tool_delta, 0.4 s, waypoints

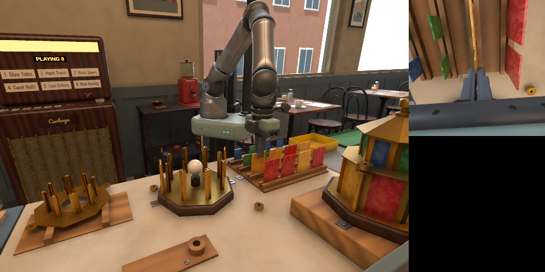R 175 277 641, 0 100 0, 43 0 -90, 2. Base. Camera 362, -1 32 95, 100 2 0

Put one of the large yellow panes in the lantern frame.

R500500456500500500499 B500500500
